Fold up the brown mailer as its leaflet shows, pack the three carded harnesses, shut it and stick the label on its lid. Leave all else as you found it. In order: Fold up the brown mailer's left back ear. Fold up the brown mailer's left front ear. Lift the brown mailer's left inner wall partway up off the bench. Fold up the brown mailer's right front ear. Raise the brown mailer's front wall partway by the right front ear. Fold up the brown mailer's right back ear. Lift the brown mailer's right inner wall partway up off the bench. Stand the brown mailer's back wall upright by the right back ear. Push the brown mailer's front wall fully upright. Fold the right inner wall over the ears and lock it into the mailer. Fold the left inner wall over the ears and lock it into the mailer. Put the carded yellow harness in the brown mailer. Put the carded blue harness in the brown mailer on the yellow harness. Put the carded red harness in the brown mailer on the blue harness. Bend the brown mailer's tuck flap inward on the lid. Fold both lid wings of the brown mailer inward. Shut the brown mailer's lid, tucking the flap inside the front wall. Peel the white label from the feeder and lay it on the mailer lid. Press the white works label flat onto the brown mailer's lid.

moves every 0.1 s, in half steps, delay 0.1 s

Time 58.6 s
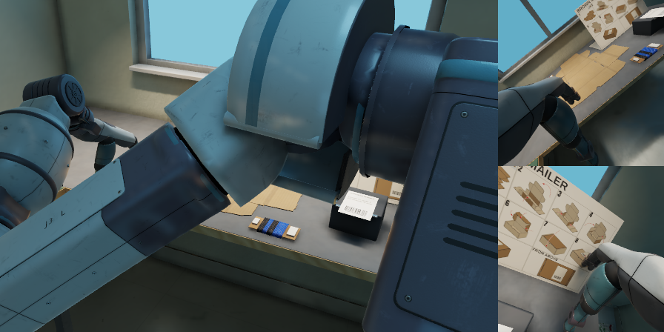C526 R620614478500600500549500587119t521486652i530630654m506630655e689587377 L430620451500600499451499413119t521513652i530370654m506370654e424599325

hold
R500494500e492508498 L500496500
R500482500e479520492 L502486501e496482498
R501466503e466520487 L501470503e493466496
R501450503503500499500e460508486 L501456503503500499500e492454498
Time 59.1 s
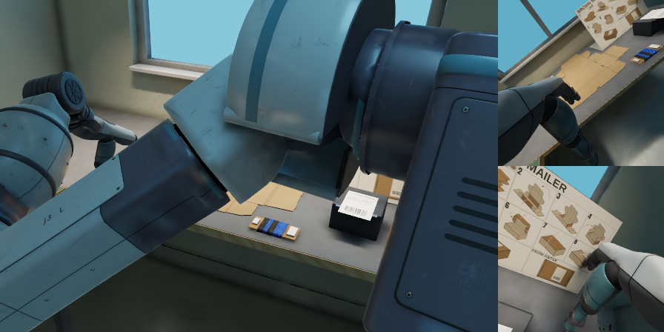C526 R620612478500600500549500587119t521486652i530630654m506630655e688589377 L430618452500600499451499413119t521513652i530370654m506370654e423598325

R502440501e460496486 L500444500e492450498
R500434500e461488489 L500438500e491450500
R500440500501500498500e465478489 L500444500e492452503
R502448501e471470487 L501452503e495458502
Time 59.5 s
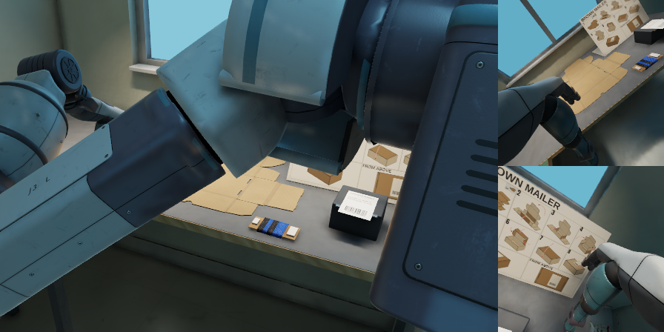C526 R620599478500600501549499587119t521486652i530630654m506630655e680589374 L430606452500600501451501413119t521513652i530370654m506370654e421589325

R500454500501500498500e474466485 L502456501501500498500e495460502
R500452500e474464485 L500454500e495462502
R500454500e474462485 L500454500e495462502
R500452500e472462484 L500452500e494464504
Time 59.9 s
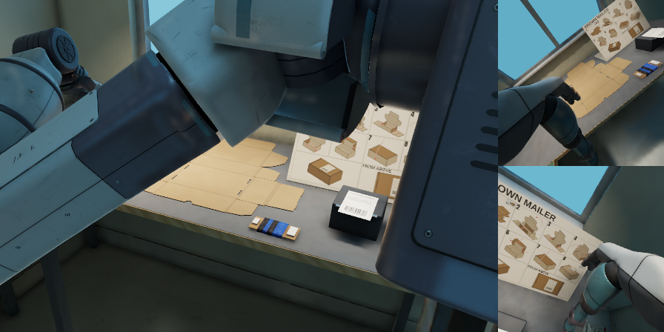C526 R620589478501600502549498587119t521486652i530630654m506630655e674582372 L430597452501600501451502413119t521513652i530370654m506370654e420581325

R499454502e472462481 L500456500e494466504
R498458499e468464479 L500458500e492468503
R500462500e465466476 L498460499e492468503
R499468497e460470473 L499462497e489470503
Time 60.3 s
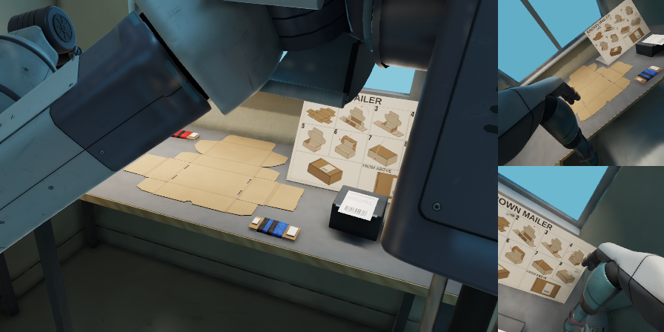C526 R620579478501600502549498587119t521486652i530630654m506630655e669574368 L431588452501600501452502413119t521513652i530370654m506370654e419574326

R499482497e456474468 L499470497499500502500e489476503
R497502496497500501500e455494470 L497484496496500503500e490482502
R499516497e464512482 L497498496e493488501
R499518497497500501500e481518493 Le496494500
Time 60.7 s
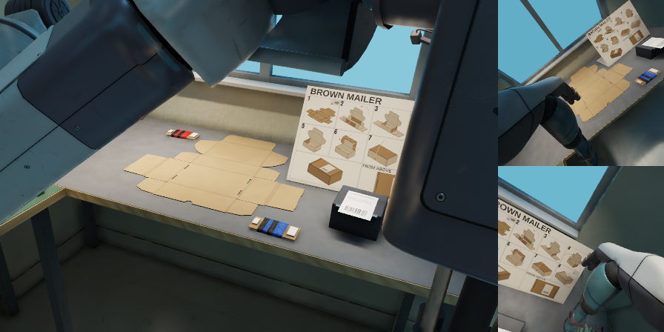C526 R620576478501600501548499587119t521486652i530630654m506630655e660569363 L430583451500600500451500413119t521513652i530370654m506370654e417569326

hold
hold
L500498500500500500500
hold
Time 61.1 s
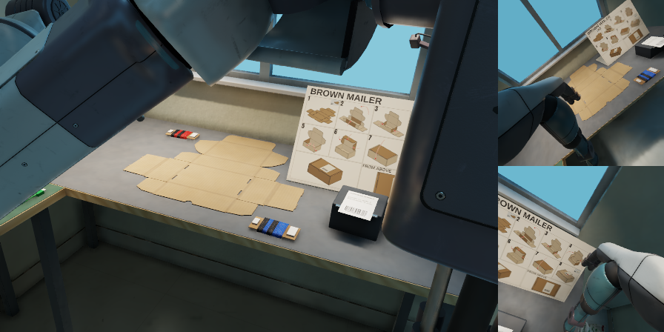C526 R620578478500600500548500587119t521486652i530630654m506630655e658572362 L430583451500600499451499413119t521513652i530370654m506370654e417568326

B500501500
L502498501 B500503501
B500506501
B500509502
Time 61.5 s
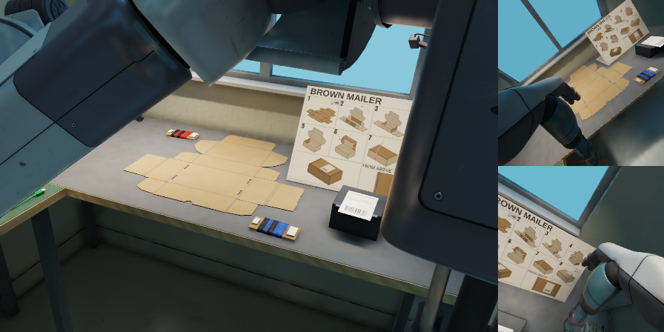C526 R619578478500600500548500588119t521486652i530630654m506630655e657572362 L429583451500600499452499412119t521513652i530370654m506370654e416568326

B499512503
B499515504
R497498501 B499517504
B500520504
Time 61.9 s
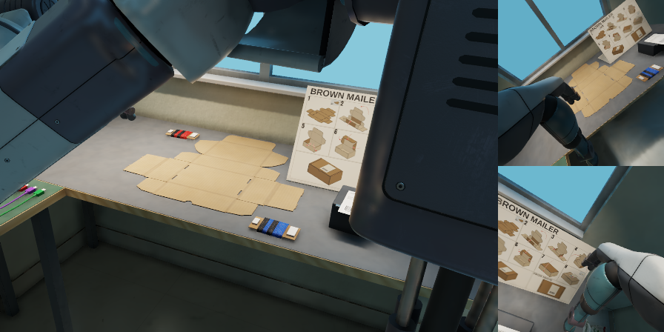C526 R613578481500600500548500588119t521486652i530630654m506630655e653572364 L424583453500600499452499412119t521513652i530370654m506370654e412568327

B499522505
B499525506
B499527506
B499530506
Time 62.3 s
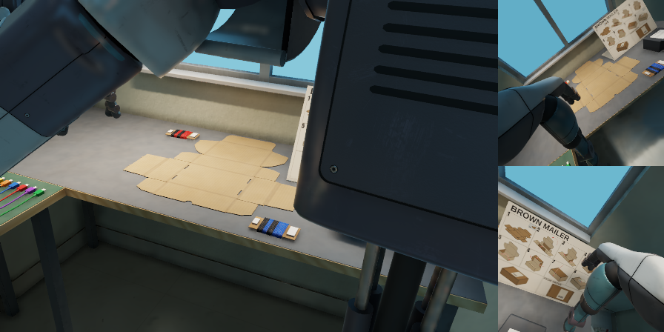C526 R603578486500600500546500589119t521486652i530630654m506630655e645572370 L414583455500600499454499411119t521513652i530370654m506370654e404568329

B499532507
B498533508
B498535508
B498537508
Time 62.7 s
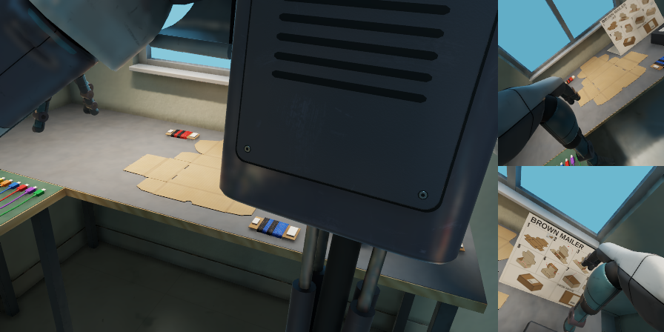C526 R588578492500600500545500590119t521486652i530630654m506630655e633572377 L399583458500600499455499411119t521513652i530370654m506370654e393568332

B499539509
B498540509
B498541509
B498541509
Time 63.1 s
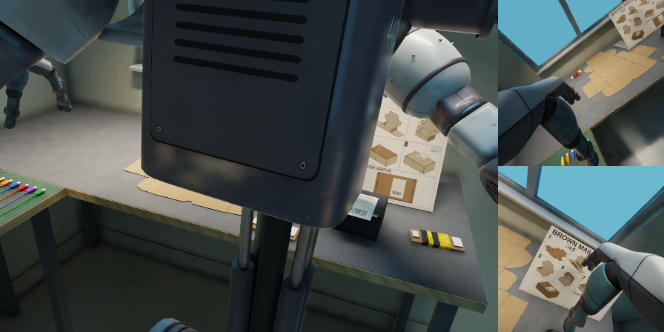C526 R569578500500600500542500591119t521486652i530630654m506630655e617571386 L382583461500600499458499409119t521513652i530370654m506370654e379568334

B498542510
B498543510
B498544510
B498544510
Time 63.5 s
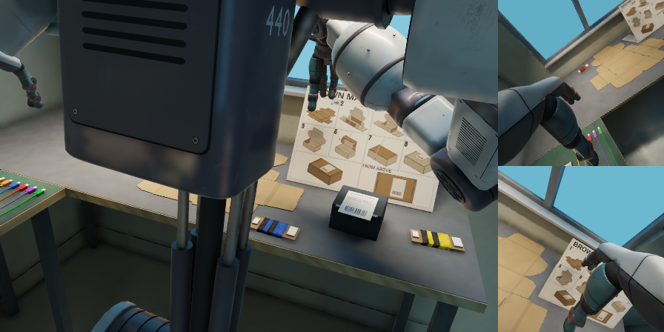C526 R549578507500600500540500592119t521486652i530630654m506630655e600571395 L363583463500600499460499408119t521513652i530370654m506370654e363568337

B498544510
B498543510
B498543510
B498543510
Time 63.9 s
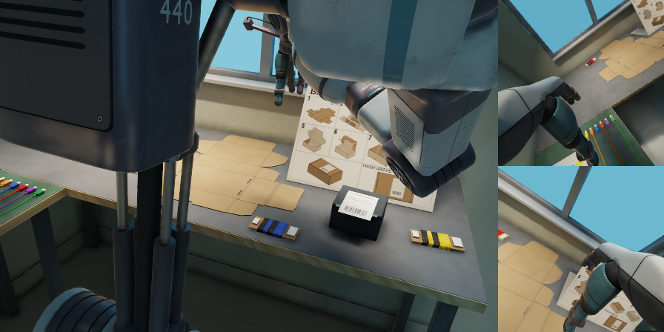C526 R528578515501600500537500593119t521486652i530630654m506630655e582571404 L343583466500600499463499407119t521513652i530370654m506370654e347568340

B499542509
B499541509
B498540509
B498539509
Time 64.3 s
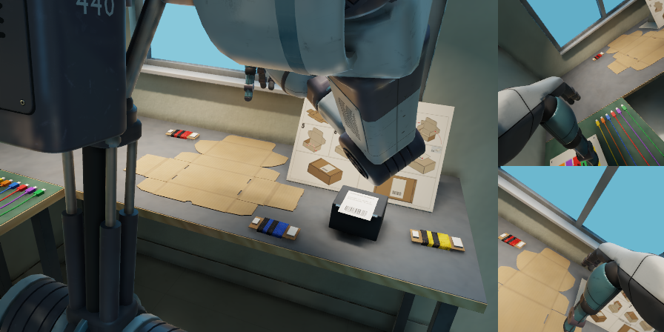C526 R508578522501600500535500594119t521486652i530630654m506630655e565571412 L324583468500600499465499406119t521513652i530370654m506370654e331568342

B498537508
B499535508
B498534508
B499532508
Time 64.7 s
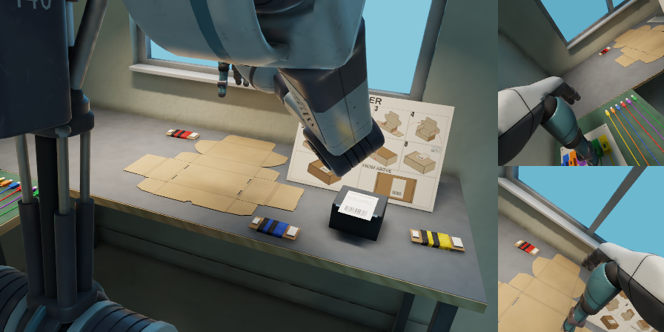C526 R490578527501600500533499594119t521486652i530630654m506630655e549571419 L307583469500600499467499406119t521513652i530370654m506370654e317568343

B499530507
B499528506
B499525505
B499523505
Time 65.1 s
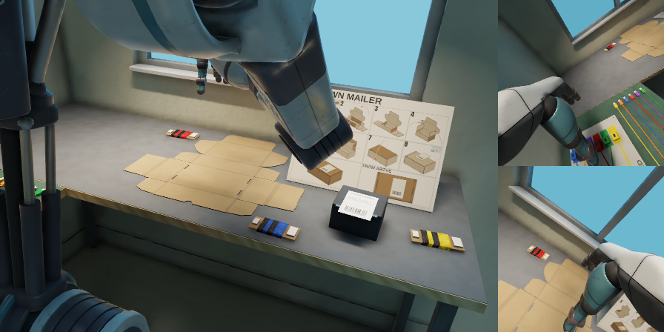C526 R475578531501600500531500595119t521486652i530630654m506630655e536571424 L294583469500600499469499405119t521513652i530370654m506370654e306568344

B499520505
B499518504
B499515503
B500512503
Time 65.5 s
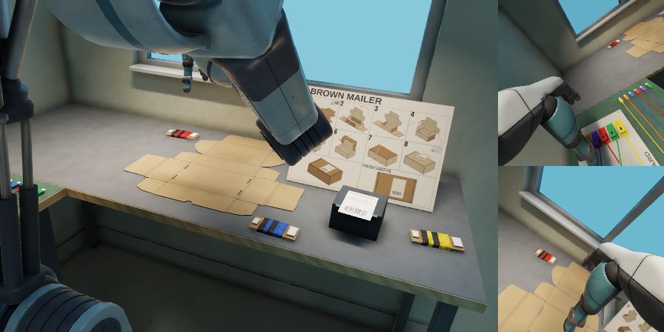C526 R465578534501600500530500595119t521486652i530630654m506630655e527571428 L285583470500600499470499405119t521513652i530370654m506370654e298568344

B500509503
B500507502
hold
hold
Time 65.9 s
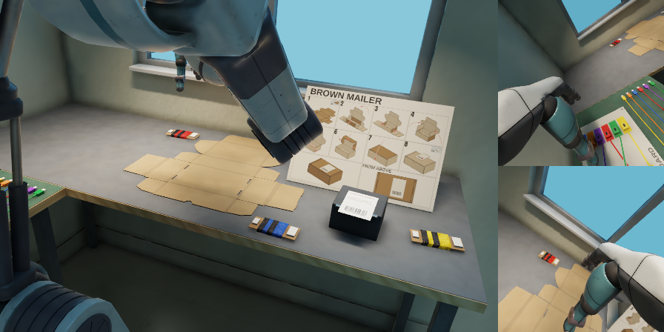C526 R461578535501600500529500596119t521486652i530630654m506630655e523571429 L281583470500600499471499404119t521513652i530370654m506370654e294568344

hold
hold
Le494490495
Le482470481
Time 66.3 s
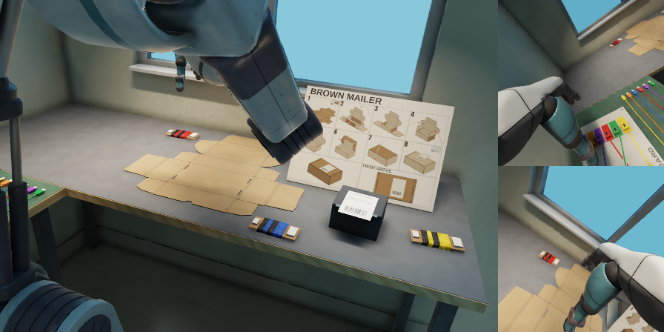C526 R461578535500600500529499596119t521486652i530630654m506630655e522571429 L281583470500600499471499404119t521513652i530370654m506370654e294568344

Le470450476
Le467442474
Le469442475
Le470440476
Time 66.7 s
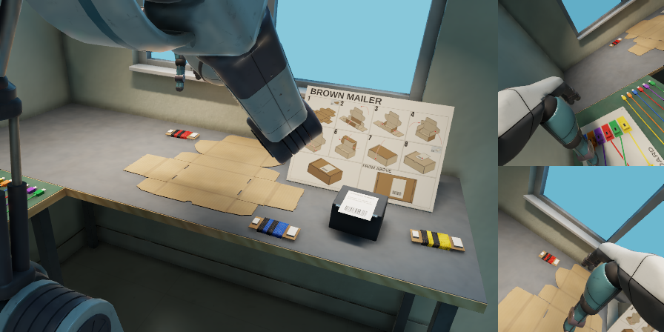C526 R461578535500600500529499596119t521486652i530630654m506630655e522571429 L281583470500600499471499404119t521513652i530370654m506370654e289560341

Le472442480
Le474440479
Le475442483
hold
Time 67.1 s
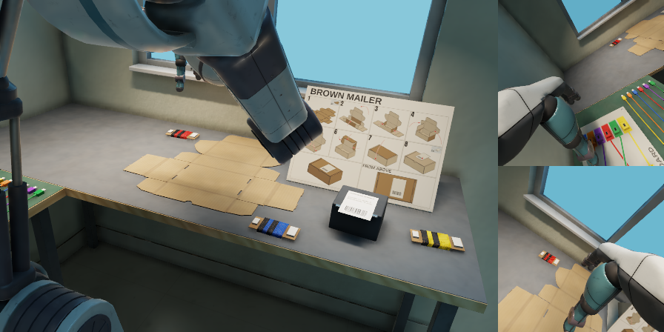C526 R461578535500600501529499596119t521486652i530630654m506630655e522571429 L281583470500600499471499404119t521514652i530370654m506370654e283548336

hold
hold
hold
E489502
E464507
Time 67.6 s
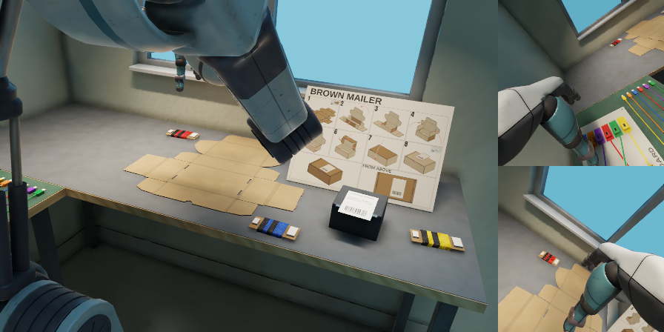C526 R461578535500600500529499596119t521486652i530630654m506630655e522571429 L281583470500600499471499404119t521514652i530370654m506370654e281543335

E430514
E396521
E370526
E358528
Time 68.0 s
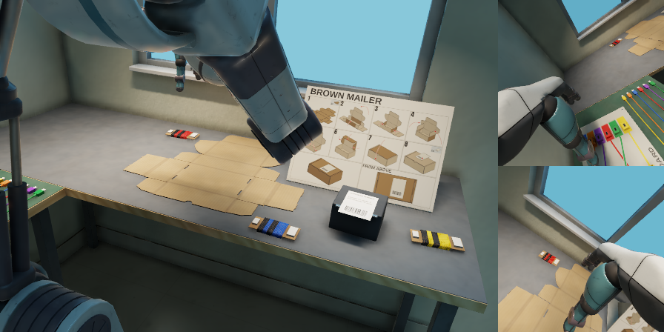C526 R461578535500600500529499596119t521486652i530630654m506630655e522571429 L281583470500600499471499404119t521514652i530370654m506370654e281544335

E362527
E381523
E414517
hold
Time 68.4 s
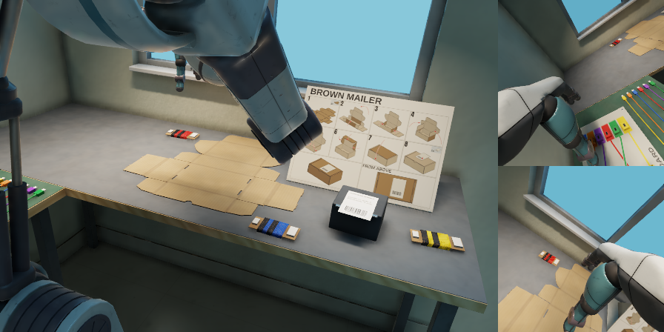C526 R461578535500600500529500596119t521486652i530630654m506630655e522571429 L281583470500600499471499404119t521514652i530370654m506370654e281544335

hold
hold
hold
hold
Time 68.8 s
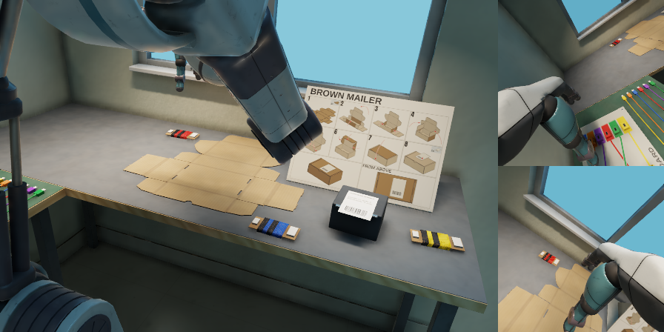C526 R461578535500600500529499596119t521486652i530630654m506630655e522571429 L281583470500600499471499404119t521514652i530370654m506370654e281544335

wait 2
Lm500501500
Li498500500m500515501
Li495500500m500553484
Li493500499m502570455
Li494500499m503554446
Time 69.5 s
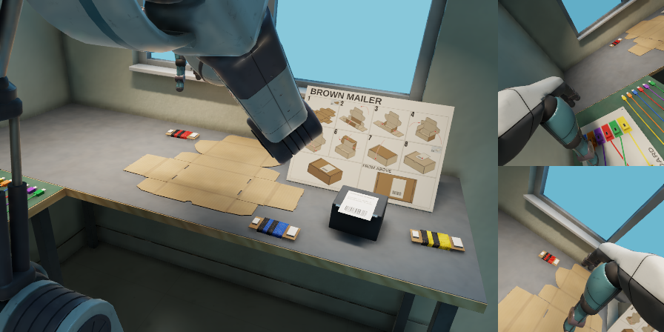C526 R461578535500600500529500596119t521486652i530630654m506630655e522571429 L281583470500600499471499404112t521514652i528371654m505392653e281544335

Lm502523460
Lm501505483
Lm500502492
Lm500500495
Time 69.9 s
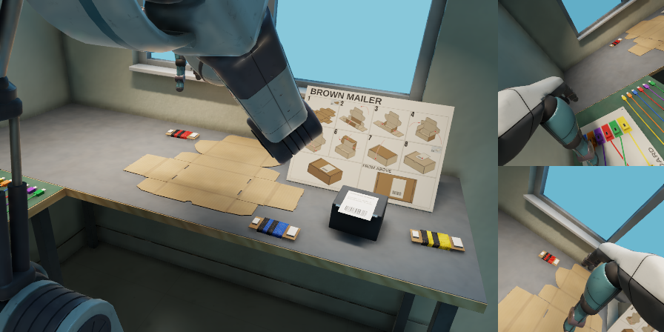C526 R461578535500600500529499596119t521486652i530630654m506630655e522571429 L281583470500600499471499404085t521514652i522371653m508446598e281544335

hold
R503506497500494500500t500503501i500497501m500497500e515498496 L519504509500504500500t500497501i500510502e503516512
R511520489500484500500t500506501i500494501m500493500e539496483 L557514528500510500500t500494501i500514502e509542533
R518534483500474500500t500509501i500491501m500490500e552502470 L591524546501516498500t500491501i500515501
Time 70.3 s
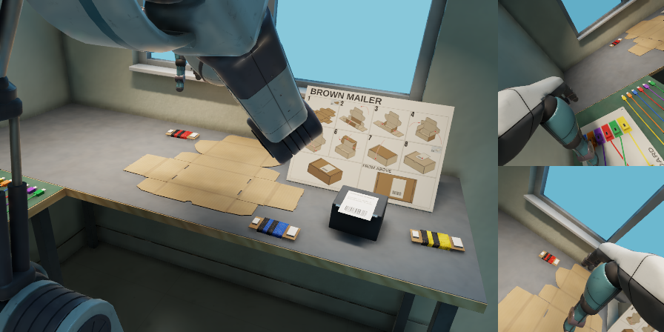C526 R461578535501600500528499596119t521487652i530629654m506630654e523571429 L282584470500600499470499405084t521513652i522373653m508446594e282544336

R522540482500470500500t500510500i500490500m500489500e550508462 L606526555501518498500t500490500i500512500
R522542482499470502500t500510500i500490500m500490500e546512461 L606526555502520499500t500490500i500510500
R522538480501470502500t500511500i500490500m500490500 L605526553502520499500t500489500i500510496
R520538480501470502500t500511500i500490500m500489500 L603526553501520498500t500489500i501511490
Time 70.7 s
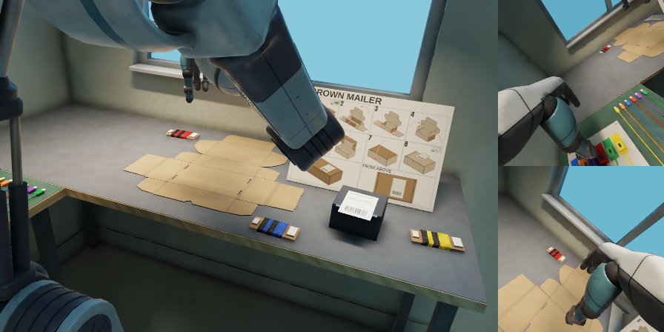C526 R465585531501600500510500600097t522499653i530616655m506617654e533572423 L301589480501600500459500409062t522501653i522391654m508446593e281550346

R520538480501470502500t500511500i500489500m500489500 L603528551501518498500t500490499i502510485
R522538482499470502500t500511500i500489500m500489500 L603528553503518497500t500490494i502509485
R522540480498470501500t500511500i500489500m500489500 L605528553503518497500t501489487i501503492
R522540480498470501500t500510500i500490500m500490500 L605526553503520495500t503489482i501503496
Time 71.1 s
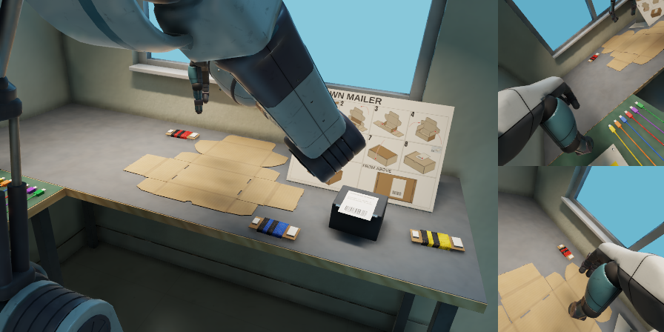C526 R469593527501600501489499599070t522512653i530603655m506603654e541574415 L321594490501600500448501415041t522488652i524406639m508446593e277550361

R520538480501470502500t500505500i500496500m500498500 L603526553503520497500t501495490
R522538482501470502500t500497500m500499500 L603526553503518497500t500496492
R522538482501470502500t500499500i500499500m500498500 L605526553501518498500t500499500m500500499
R522538482498472501500m500499500 L603526551501518496500t500496500i500504499m500500497
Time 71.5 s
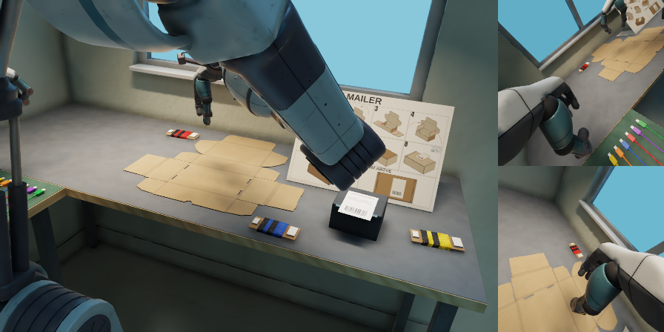C526 R473600523501600501468500595055t522520653i530595655m506596655e548573409 L342600501502600501437503423030t524477636i525409635m508446593e275549379

R520536482498474501500t501513498i500491498m500497499 L594524550503518497500t501499499i499500500m500500499
R516534483499474502500t500501500i500499500m500499500 L589524547503516497500t500499499i500501500
R516532483501474502500t500501500i500501500 L587522545503516497500t500500498i500498501m500500501
R518532483501476502500 L587522545503516495500i500499500m500500501e550556572
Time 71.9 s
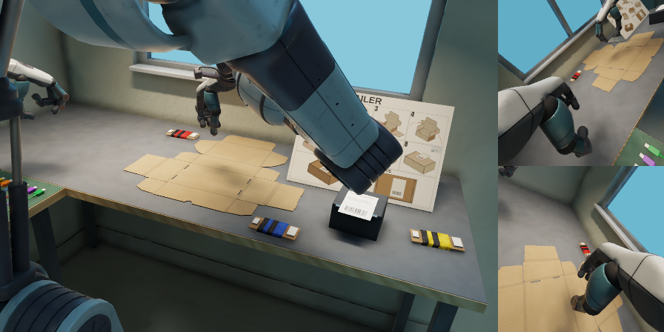C526 R477608520501600500451500587045t522526652i530589654m506593654e553572404 L362605511503600502428504431027t524475635i525410635m508446592e277547399

R519532485500474500500 L591524548503516495500e569582564
R520534482498472501500 L600526550501518498500e581584570
R520538482498470501500 L606526555501518498500
R522538482499470502500 L606524555503518497500
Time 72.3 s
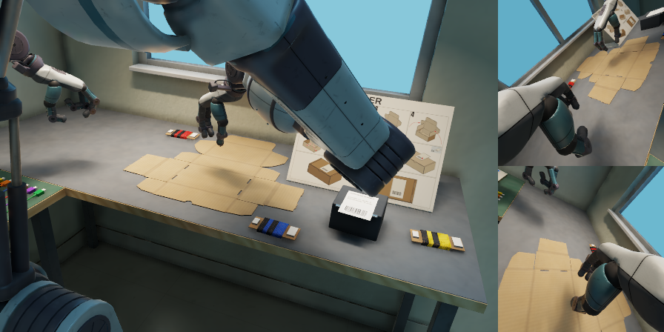C526 R480614516501600500436500577050t522523653i530593655m506593654e557571401 L380610520505600502420505440027t524475634i525409635m508446593e289561414

R520544480501470502500 L605530553503518497500
R522542480500472500500 L603528553504518499500
R520546482500472500500 L603524553504518499500
R519552485498474501500 L603526553501518498500
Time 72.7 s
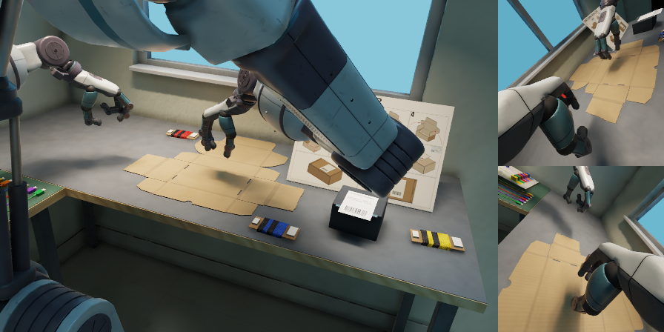C526 R484623513500600500421500562050t522523653i530593655m506593654e559570399 L401616531507600502413507451027t524475634i525409635m508446593e307571429

R513558486498480501500 L603528553501520498500
R506558492500488500500 L603528553503518497500
R501554498 L603526553504518499500
R499548498 L603526551504518499500
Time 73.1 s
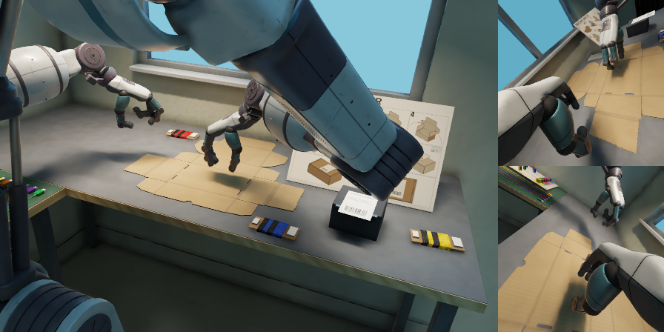C526 R487633510500600500413500550050t522523653i530593655m506593654e558572398 L422621542509600502408509463027t524475634i525409635m508446593e326577443

R502538499 L603528551504518499500
R502532499 L600536550501518498500
R500530500 L579558539502514499500
R498528501 L546586525
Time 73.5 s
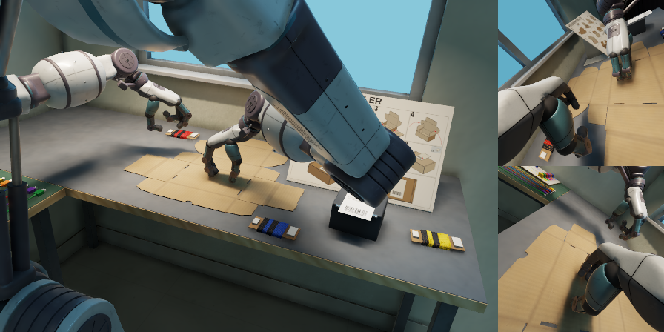C526 R488642510500600500413500550050t522523653i530593655m506593654e556574397 L442627552510599501404510475027t524475634i525409635m508446593e348578456

R499532498i500501500 L515586509502502499500
Rt499502500e500506500 L501552504
Rt499502501i500502501
Rt499503500i500500501m500499500
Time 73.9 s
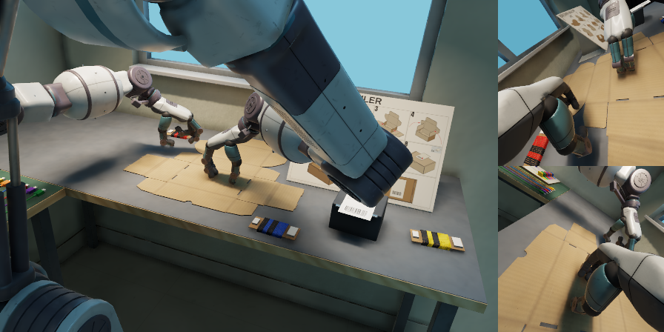C526 R487642510500600500413500550050t522521653i530591654m506592654e555574398 L448641554511599502403511479027t524475634i525409635m508446593e358580458

Rt500507500i500498500 L501498504
Rt500508499i500497500m500498500
Ri500498500m500499500
Rt500506500i500498500 L500496508
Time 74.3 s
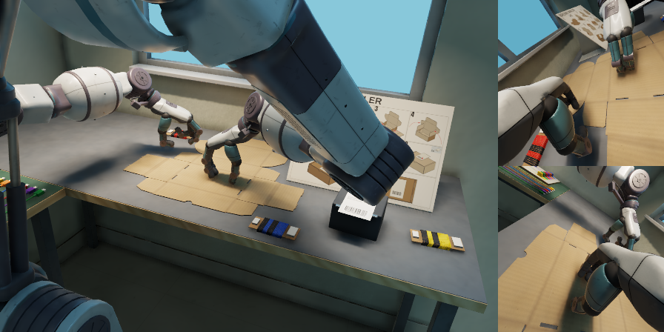C526 R487642510500600500413500550050t522521653i530591654m506591654e556574399 L448641554511599502403511479027t524475634i525409635m508446593e358580457

Rt500505500i500499500 L503494512
Rm500501500
Rt500504500i500500501
hold
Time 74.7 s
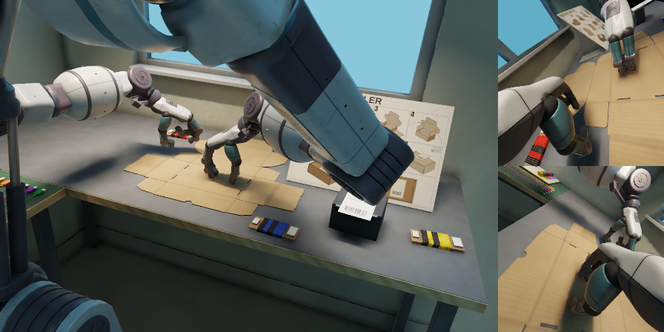C526 R487642510500600500413500550050t522521653i530591654m506591654e556574399 L448640555511599502403511479027t524475634i525409635m508446593e358580458

hold
L503510503
L504522501
Rt500504500i500501500 L504530499
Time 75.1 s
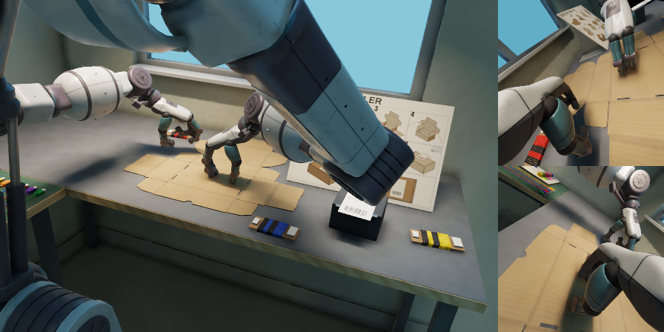C526 R487642510500600500413500550050t522521653i529590654m506592654e556574398 L448641555511599502403511479027t524475634i525409635m508446593e358580458

Rt500503500 L504528499
L504528499
Rt500504500 L507528496
Rt500505500i500499500 L514518496
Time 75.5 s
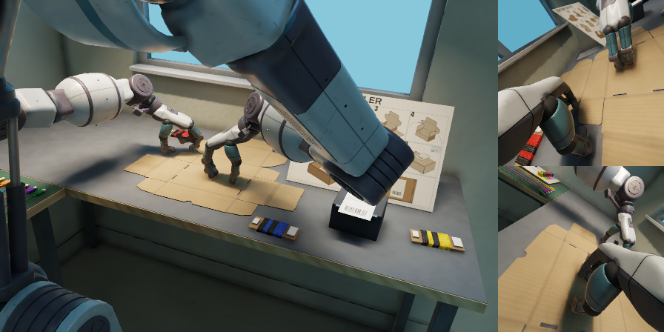C526 R487642510500600500413500550050t522521653i530591654m506592654e556574399 L449647554511599502403511479027t524475634i525409635m508446593e360581457

L522508496
Rt500506500 L528502495
L528502495
L522504496
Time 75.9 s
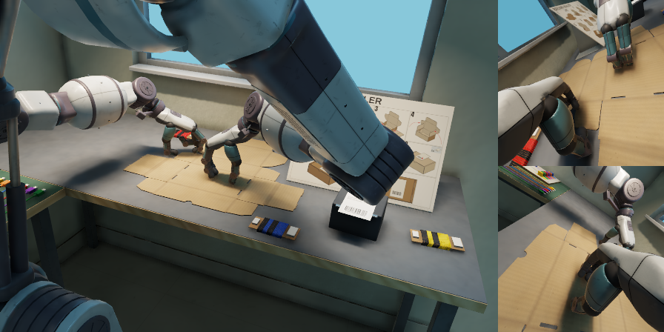C526 R487642510501600500413501550050t522521653i530591654m506592654e556574399 L452648552510599502403511479028t522476634i525409635m508446593e362582456

Lt503498499
Lt505497498
hold
Lt506496498
L510502499t507496498
L506496500
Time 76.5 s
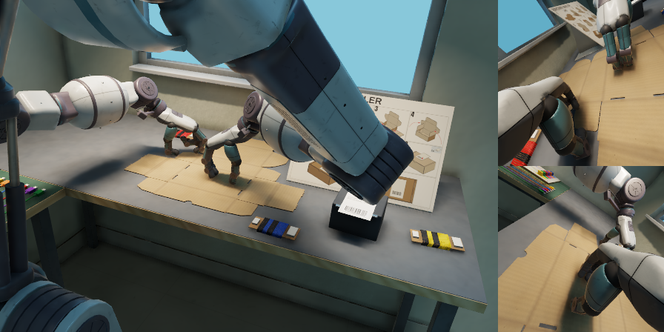C526 R487642510501600500413501550050t522520653i529590653m506592654e556574399 L453648552510599502403510479029t521476634i525409635m508446593e362582456

Rt499506500 L506488500t508496497
L508482500t508496497
L514478496t507496497
L519474493
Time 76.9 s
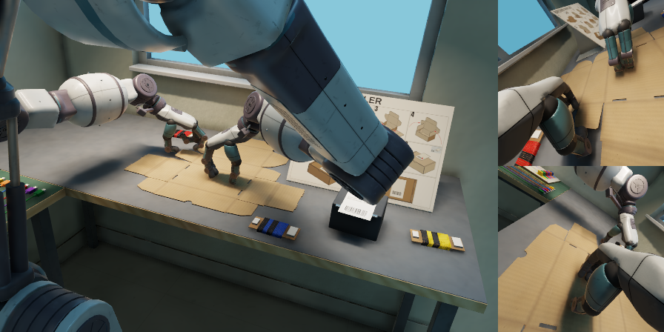C526 R487642510501600500413501550050t522520653i529590654m506592654e556574399 L452645553511599502403511479027t524475633i525409635m508446593e361582457

L527468491
Ri500501501 L534466489t506498499
L541468485t505499500
L547476483t504500501
